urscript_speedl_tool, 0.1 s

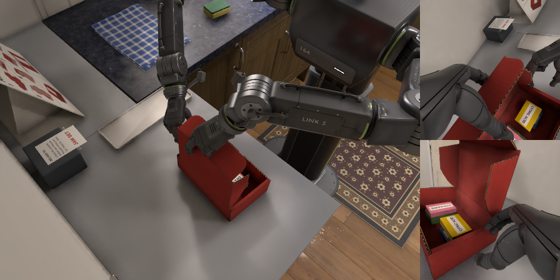R -37 774 553, 42 85 -32, -33 -19 -93, 40, tips 13 13 104, 20 65 105, 5 66 105, -8 34 56, -18 33 50. L 17 642 444, 11 96 25, 95 -17 26, 81, tips 13 10 103, 20 -89 104, 5 -90 105, -8 -34 55, -18 -33 50. Base. Camera 841, 2 82 57, 100 -2 0

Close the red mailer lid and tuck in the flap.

speedl(in_tool([0.000, 0.000, 0.000, 0.00, 0.00, 0.00]), a=5) # right
rq_move(120) # right
set_thumb([0.000, 0.000, 0.000]) # right
set_index([0.000, 0.000, 0.000]) # right
set_middle([0.000, 0.000, 0.000]) # right
set_ring([0.000, 0.000, 0.000]) # right
set_little([0.000, 0.000, 0.000]) # right
speedl(in_tool([0.038, 0.092, 0.048, 0.12, -0.02, 0.02]), a=5) # left
rq_move(0) # left
set_thumb([0.000, 0.000, 0.000]) # left
set_index([0.000, 0.000, 0.000]) # left
set_middle([0.000, 0.000, 0.000]) # left
set_ring([0.000, 0.000, 0.000]) # left
set_little([0.000, 0.000, 0.000]) # left
set_base([0.000, 0.000, 0.00])
